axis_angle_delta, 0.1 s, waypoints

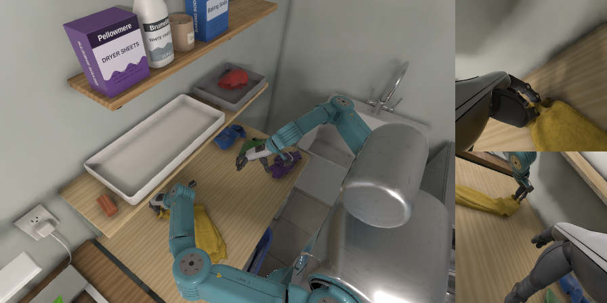R 455 -129 1003, 0 0 -100, 87 49 0, 96, tips 15 -12 123, 21 106 124, 4 106 125. L 680 175 878, 4 1 -100, -95 -31 -4, 0, tips 16 -45 122, 29 -53 124, 4 -56 124. Base. Camera 205 432 1787, 37 -55 -75, -81 -58 3

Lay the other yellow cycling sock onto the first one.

right position: 0.0 0.0 0.0; thumb: 0.0 0.0 0.0; index: 0.0 0.0 0.0; middle: 0.0 0.0 0.0
left position: -2.2 -0.2 3.1; rotation: 0.22 -0.87 -0.44 11.8; thumb: 0.4 -2.8 -1.5; index: -1.0 1.6 -0.8; middle: 0.1 1.1 -0.5
base: 0.0 0.0 0.0
